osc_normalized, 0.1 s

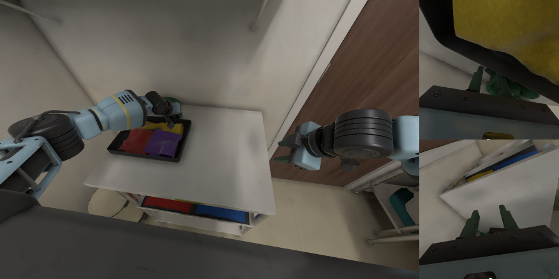R 466 -176 154, 42 25 -87, -90 24 -36, 45. L 737 269 26, 61 -10 -78, -12 97 -22, 27. Base. Head 8 50. Camera 177 11 518, 64 9 -76, 15 -99 0

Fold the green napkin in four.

[0.000, 0.000, 0.000, 0.000, 0.000, 0.000, 0.18, 0.000, 0.000, 0.000, 0.000, 0.000, 0.000, 0.64, 0.000, 0.000, 0.000, 0.000, 0.000]
